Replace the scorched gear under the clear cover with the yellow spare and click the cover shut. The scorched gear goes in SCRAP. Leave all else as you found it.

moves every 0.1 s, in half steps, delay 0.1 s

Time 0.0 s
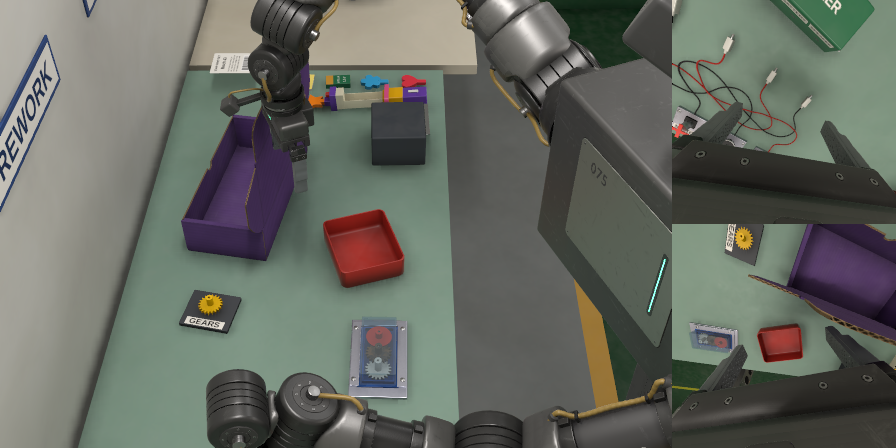C545 R468753538500600500465500593110e510649569 L461779399500600500464500593110e536744392

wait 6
R502498499500500500466 L501500497
R511492495500496500500 L499500484500496500500
R525484487500492500500 L498498463500492500500
R545470477500486500500 L497496434500488500500
R559458470500480500500 L497496412500484500500
R563456468500480500500 L498496405500482500500
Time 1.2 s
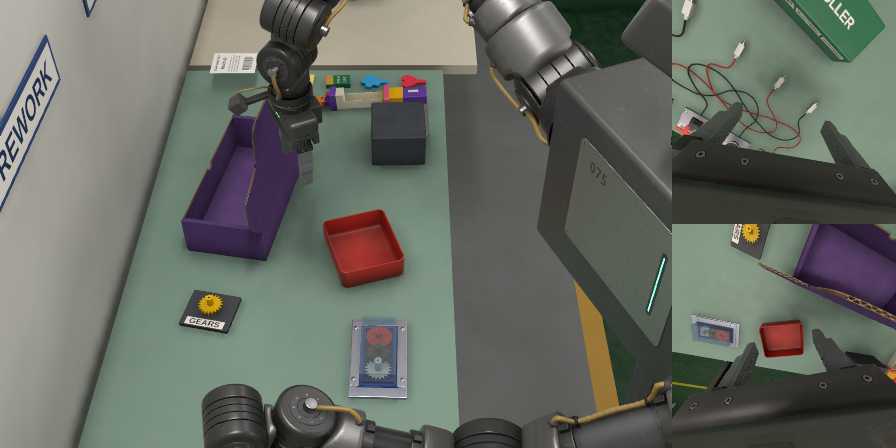C545 R475749535500600500457500590076e515645571 L461778389500600500458500591110e535743385

R558460471502482499500 L497496415500482500500
R543472478500486500500 L497496438500486500500
R527484486499492498500 L497498462500492500500
R511492495499496498500 L498500482
hold
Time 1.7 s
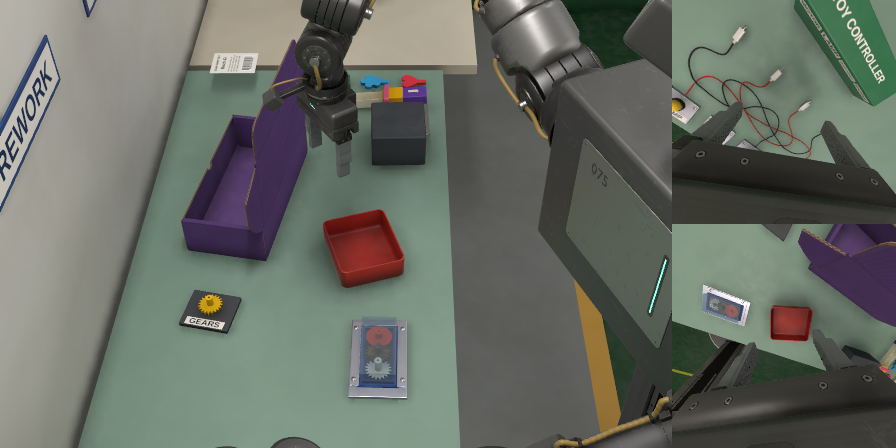C545 R486741529500600500446500584076e520640572 L460778372500600501447500585110e534742378

R500500500
hold
hold
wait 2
R502502503500502500500
R504504510498504501500
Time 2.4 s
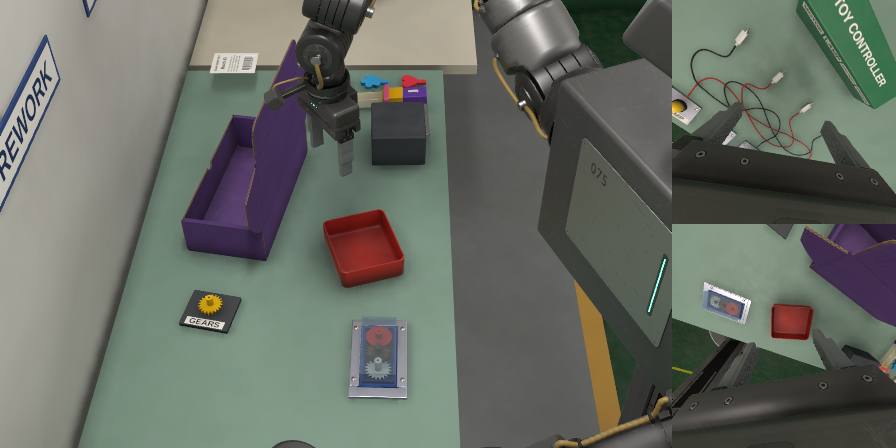C545 R486741530500600500446500584076e520640572 L460778372500600500448500585110e534742378

R505508516497506502500
R507512519496508500500
R511518521493510500500e521524530
R514524522491510501500
R518530522490512499500
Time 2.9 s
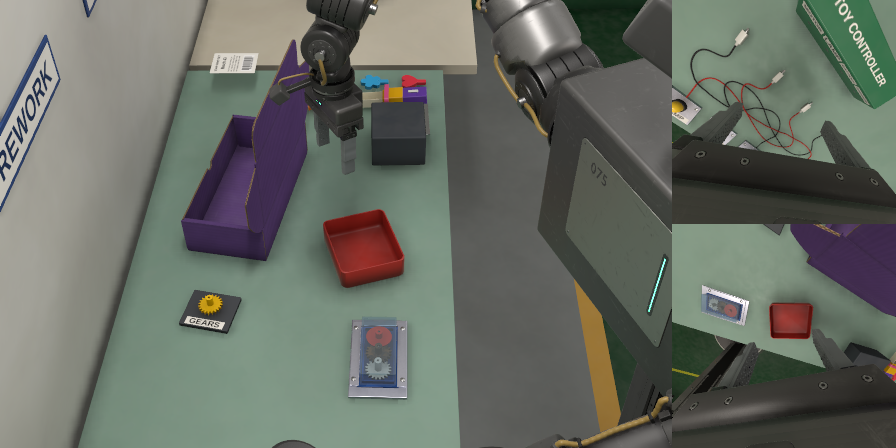C545 R489745535499600494453505588076e526647580 L460778372500600500448500585110e534742378

R520536518489512497500
R523544511487512498500
R524552501486510497500e522574543
R528558488483506496500e517586539
R531564474482504494500e512596535
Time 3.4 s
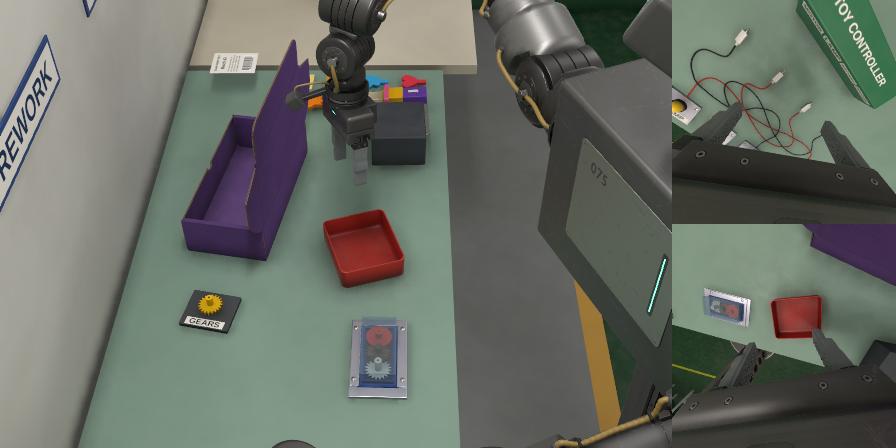C545 R495758536501598481462517591076e532665592 L460778372500600500448500585110e534742378

R531566459481500493500e500600523
R531568443481496493500e490608514
R531566429481492493500e478608502
R530560416484486493500
R531554406484480493500e452598476
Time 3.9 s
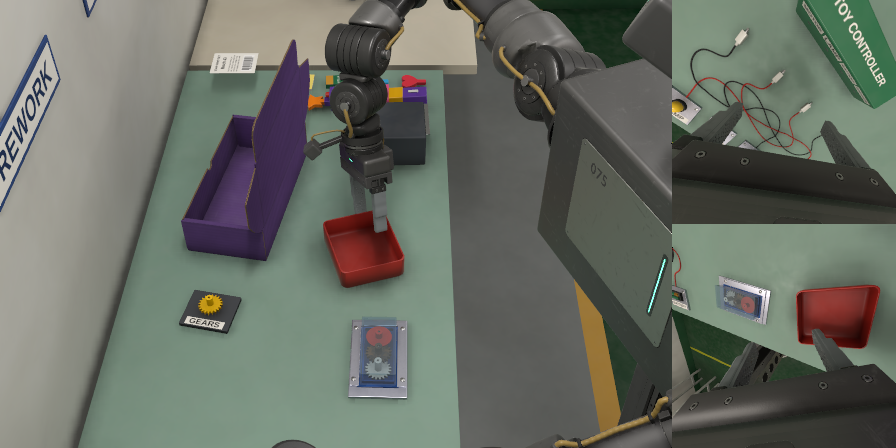C545 R503775520509593465459535584076e528693594 L460778372500600500448500585110e534742378

R531548401485476495500e444588462
R527538399487470498500e433576449
R529530402491466501500e426566438
R528524408496464505500e420550427
R526518416500462507500e414532419
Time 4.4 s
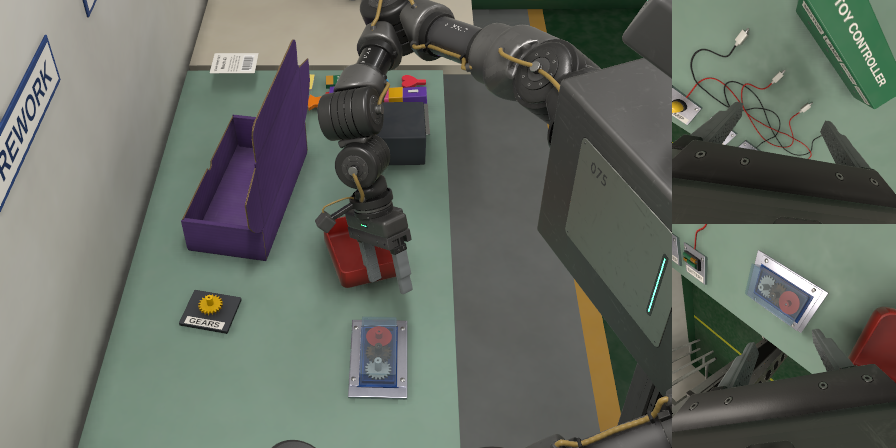C545 R511785494520590461437543565076e509713579 L460778372500600500448500585110e534742378

R521514431503460508500e418514417
R516510443505458511500e422500412
R510508456507460515500e428486410
R503504467511462517500e432472413
R495502480513464518500e440466415
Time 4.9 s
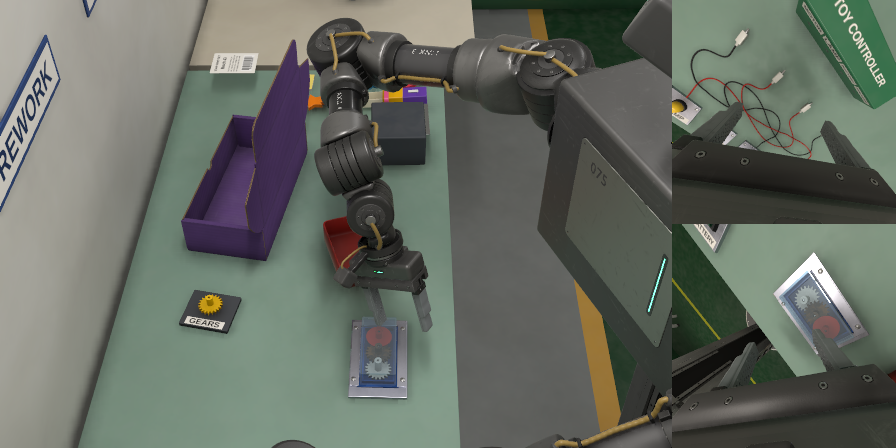C545 R514788479522594474414531539076e489712556 L460778372500600500448500585110e534742378

R488500489514466519500e447458415
R483500496514470519500e456454426
R478496502514472519500e464450431
R476494508513476518500e474456443
R475494509512478516500e480458449
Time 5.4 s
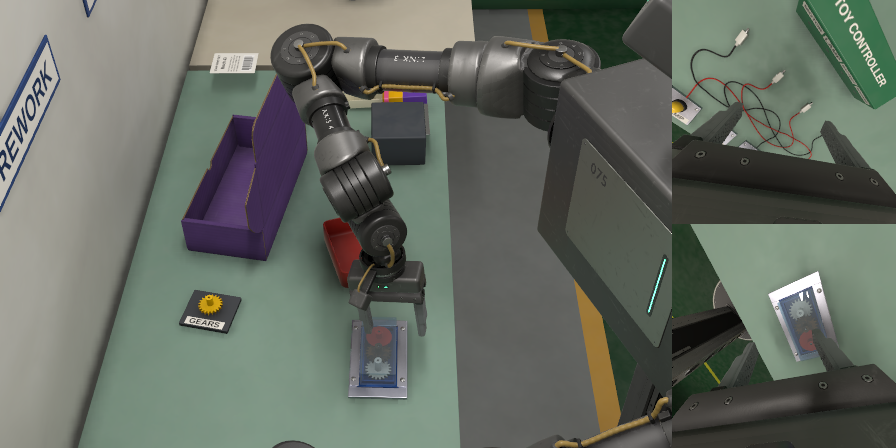C545 R509788479510599491402511516076e478700537 L460778372500600500448500585110e534742378

R476494510511482514500e484458456
R477492509510486513500e489466462
R483492506508490509500e490474473
R490496504506494506500e493484481
R495498503e499492491 Le502502499
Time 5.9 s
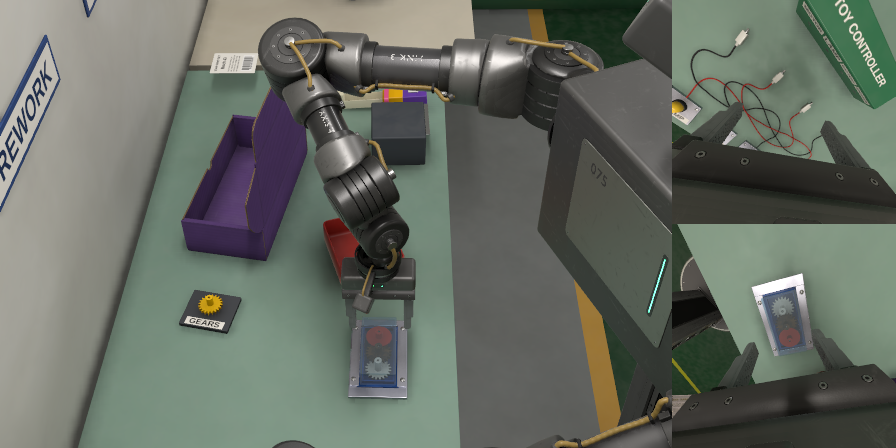C545 R504786481500600500400500505076e476692528 L460778372500600500448500585110e534741378

hold
hold
hold
hold
R502514499
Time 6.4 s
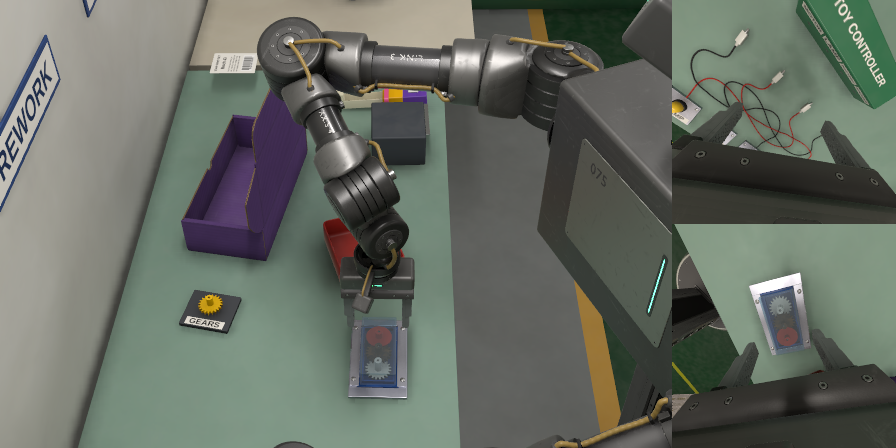C545 R504786481500600500400500504076e475692528 L460778372500600500448500585110e534742378

R500532500
R500552500
R499566503
R499564503
R501554502
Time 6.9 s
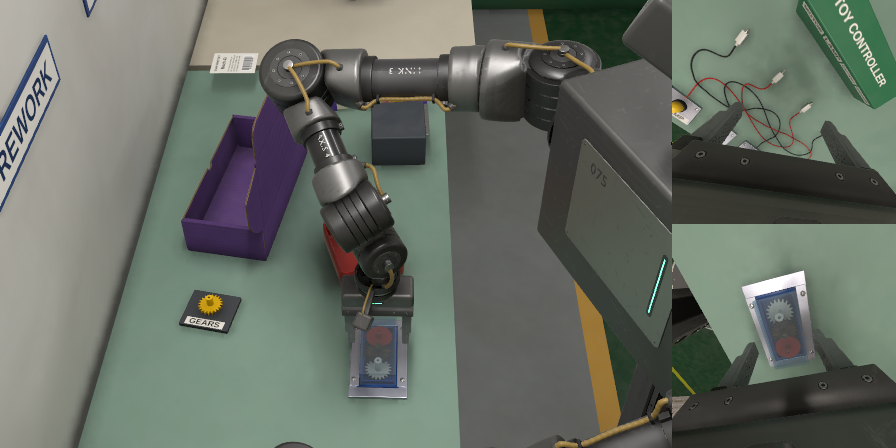C545 R504800481500600500400500504076e476704528 L460778372500600500448500585110e534742378

R502536499
R500522500
R499510498
R500504500
hold
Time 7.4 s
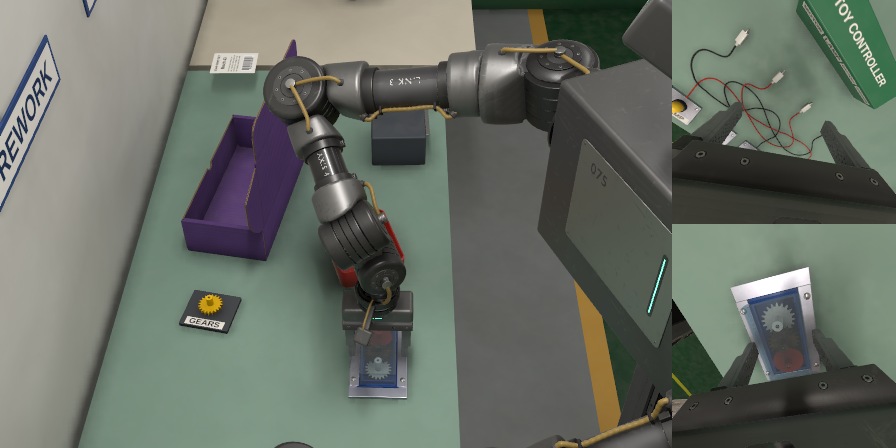C545 R504806481500600500400500504076e477708528 L460778372500600500448500585110e534742378

R500498500500500500460
R502498499500500500460
R502500499500500500460
R500500500500500500460
R500500500500500500490
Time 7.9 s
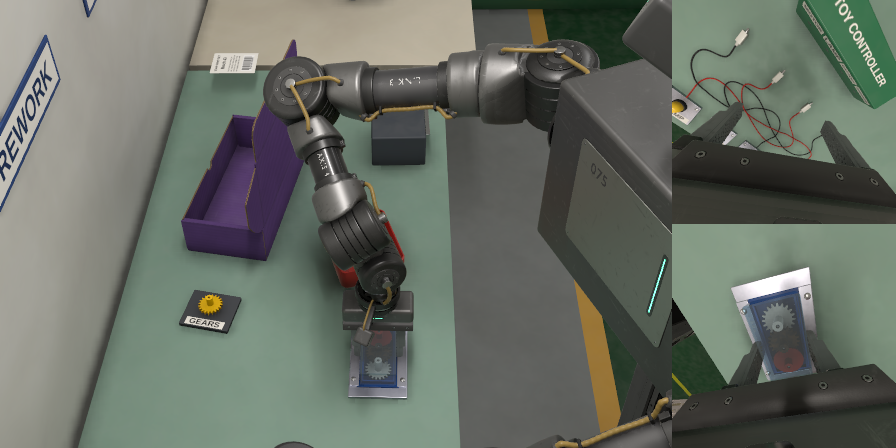C545 R504805481500600500400500504058e477708528 L460778372500600500448500585110e534742378

R500500500500500500490
R500500500500500500490
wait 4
R500488500e496484498
R500474500
R500458500
R497454499
R480462494
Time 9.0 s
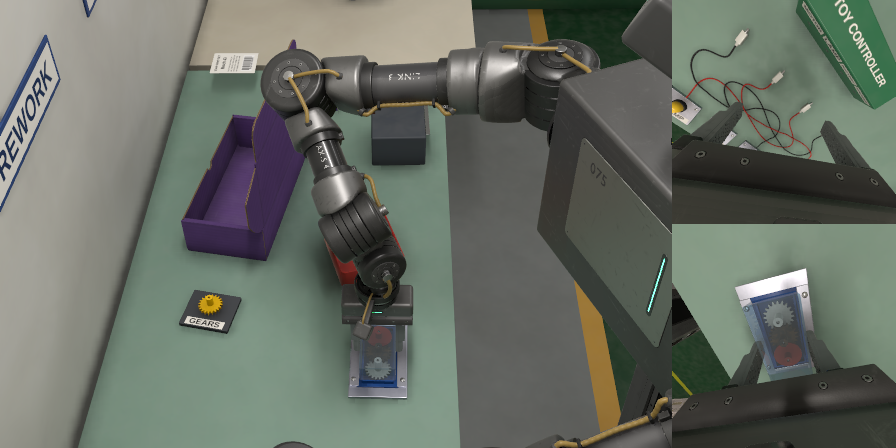C545 R503799481500600500400500504058e476702528 L460778372500600500448500585110e534742378

R457478487
R429502480
R411522475
R414530475e498510489
R429532480e498512485
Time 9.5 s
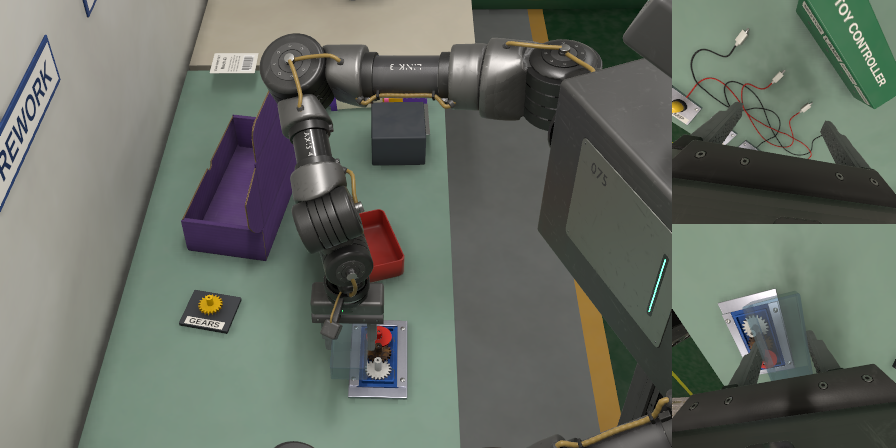C545 R487798476501600500400501505058e476700528 L460778372500600500448500585110e534742378

R449534487e499516487
R469536491e500520488
R486530497e500516488
R494522499498500501518e501514494
hold
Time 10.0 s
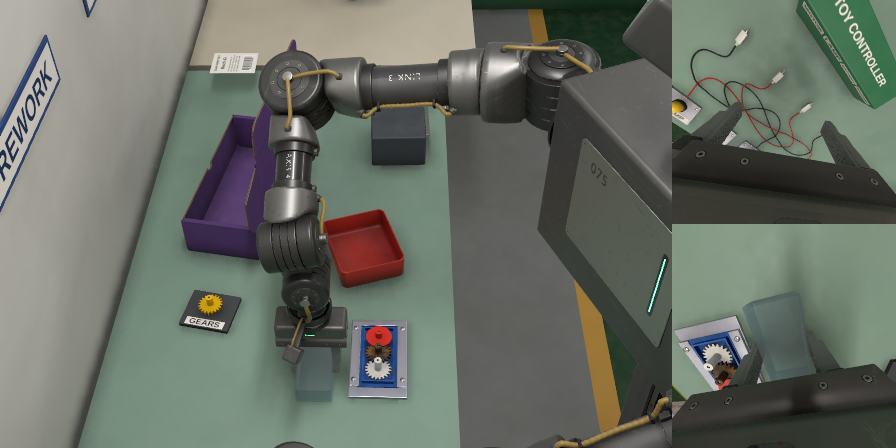C545 R477807474500600500400500504058e476705525 L460778372500600500448500585110e534742378

hold
R503502501500500500500
hold
hold
hold
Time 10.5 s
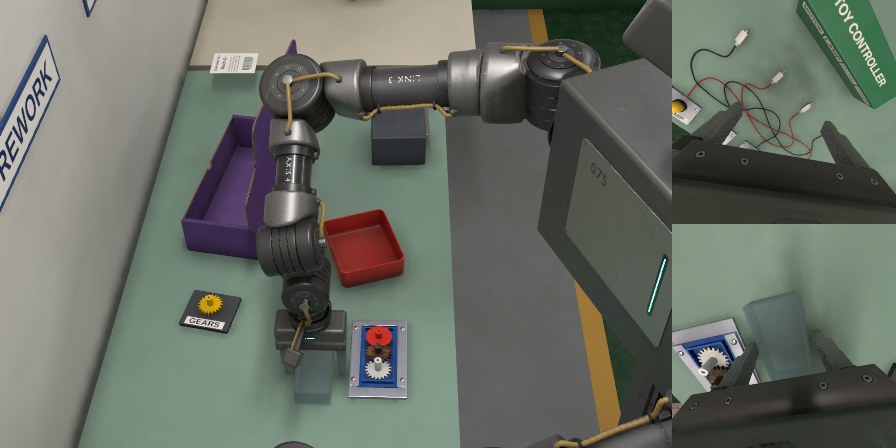C545 R477808474500600500400500504076e476705525 L460778372500600500448500585110e534742378

R500474500
R504452502
R523454511
R548470524500500500460
R571484538500500500460
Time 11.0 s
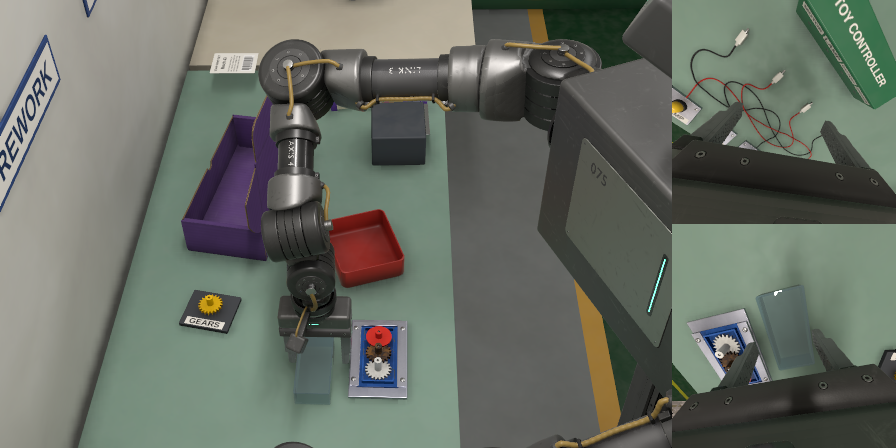C545 R482800476500600500400500504076e476700529 L460778372500600500448500585110e534742378

R586492548500500500460e509500537
R586498548502500499460
R576500540502500499473
R555512527
R531520516
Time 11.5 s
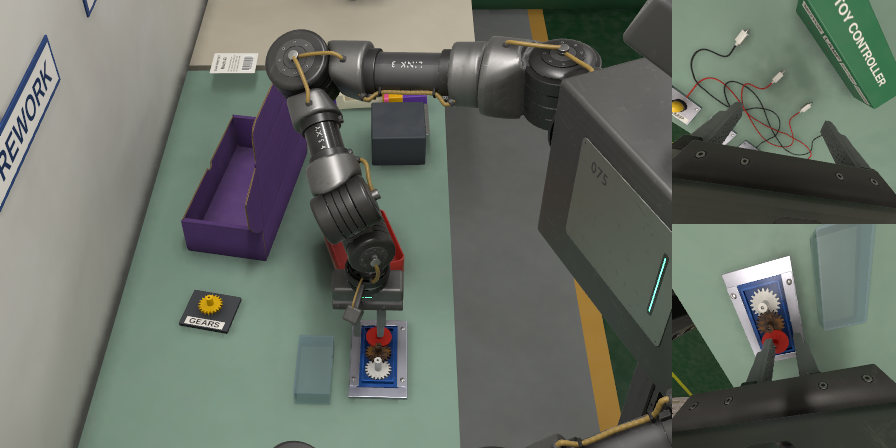C545 R502799487500600500400500505027e478703536 L460778372500600500448500585110e534742378

R514524508
R505522504
hold
hold
hold
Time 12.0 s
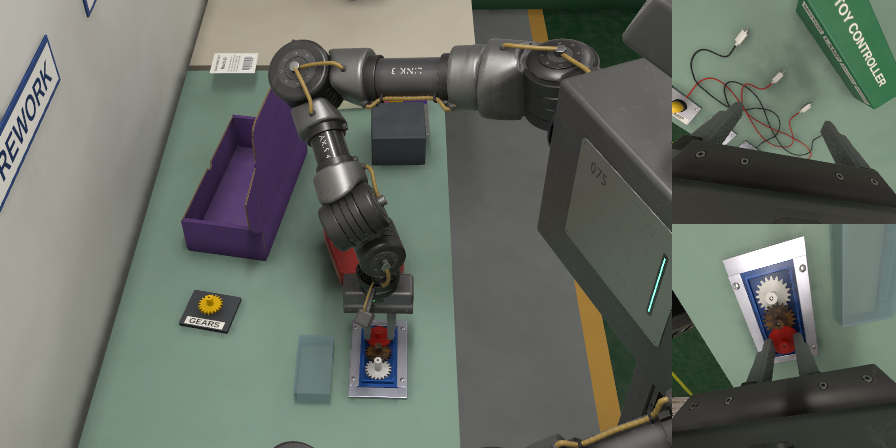C545 R504803488500600500400500505027e479706536 L460778372500600500448500585110e534742378

R500500500500500500473
hold
hold
hold
hold
hold
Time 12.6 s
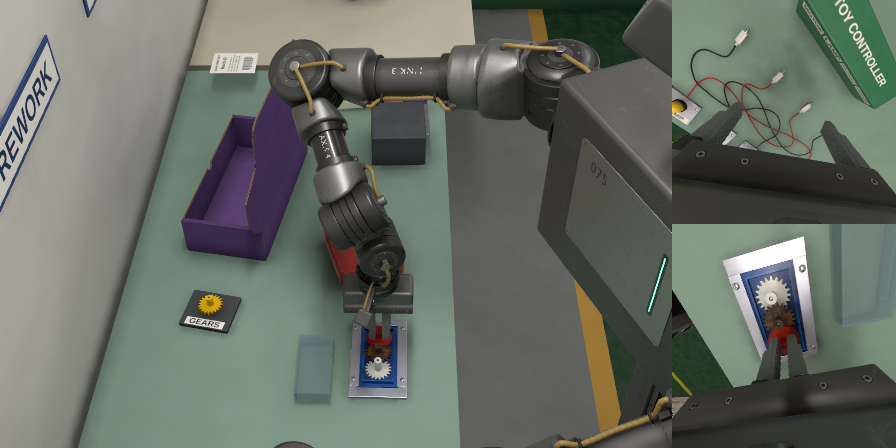C545 R504804488500600500400500505011e479706536 L460778372500600500448500585110e534742378

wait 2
R502488499
R502474499
R499460498
R496454500
R485464509
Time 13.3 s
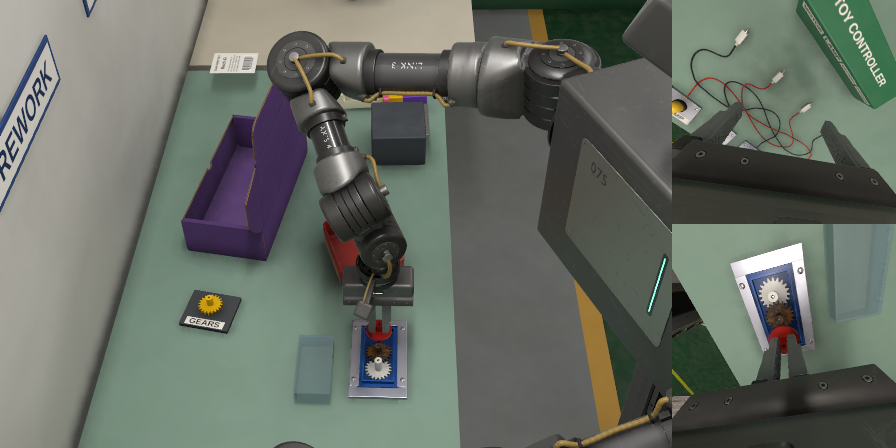C545 R504797488500600500400500505011e478703536 L460778372500600500448500585110e534742378

R468482520e509474534
R446506531e517488551
R433526539e522502559
R434536541e522510550
R444534535
